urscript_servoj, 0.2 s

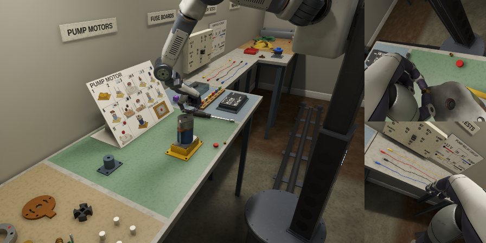R joints -46 65 92 129 93 -99 14, 305 -470 496, 0 0 -100, 100 0 0, 96, tips 15 -12 123, 21 106 124, 4 106 125, -13 107 122, -28 104 102. L joints -63 123 -3 84 -11 59 25, 342 474 147, 0 -1 -100, 43 90 0, 0, tips 18 -35 106, 19 -56 108, 7 -45 62, -10 -43 56, -22 -42 51. Torso joints 899. Camera -264 1165 608, 60 -64 -48, -73 -69 0
servoj([-0.8003, 1.1429, 1.6081, 2.2436, 1.6242, -1.7209, 0.2474]) # right
rq_move(0) # right
set_thumb([0.015, -0.012, 0.123]) # right
set_index([0.021, 0.106, 0.124]) # right
set_middle([0.004, 0.106, 0.125]) # right
set_ring([-0.013, 0.107, 0.122]) # right
set_little([-0.028, 0.104, 0.102]) # right
servoj([-1.0965, 2.1492, -0.0544, 1.4713, -0.1957, 1.0258, 0.4420]) # left
rq_move(255) # left
set_thumb([0.018, -0.035, 0.106]) # left
set_index([0.019, -0.056, 0.108]) # left
set_middle([0.007, -0.045, 0.062]) # left
set_ring([-0.010, -0.043, 0.056]) # left
set_little([-0.022, -0.042, 0.051]) # left
set_torso([0.899])

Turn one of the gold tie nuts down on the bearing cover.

servoj([-0.8006, 1.1430, 1.6068, 2.2427, 1.6238, -1.7195, 0.2470]) # right
servoj([-1.1553, 2.2578, -0.0229, 1.4659, -0.3366, 1.0813, 0.2625]) # left
set_thumb([0.020, -0.050, 0.098]) # left
set_index([0.022, -0.042, 0.098]) # left
set_middle([0.007, -0.044, 0.063]) # left
set_ring([-0.011, -0.043, 0.056]) # left
